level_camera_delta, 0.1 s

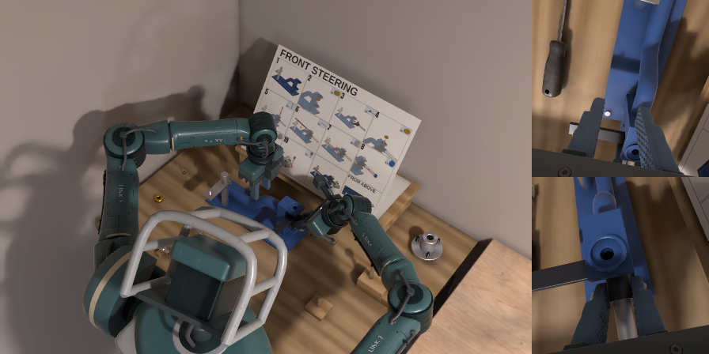R 127 1447 1103, -49 77 41, 63 -1 77, 23. L 19 1368 1139, 0 100 0, 64 0 77, 33. Base. Camera 1533, 2 76 65, 100 -2 0

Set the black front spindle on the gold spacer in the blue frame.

R500500500500500500516 L500500500 B500500500
